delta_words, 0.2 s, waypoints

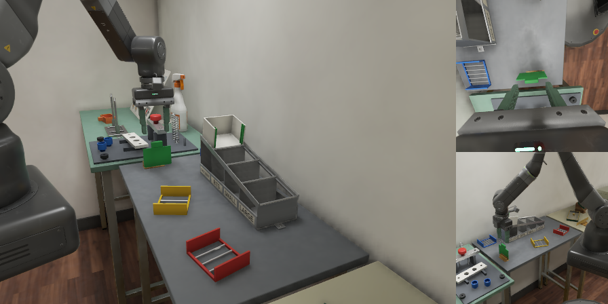R -214 258 920, 0 100 0, -90 0 -44, 56. Base. Camera 381, 1 34 94, 100 -1 0

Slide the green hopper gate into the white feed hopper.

R down 35 B500500500
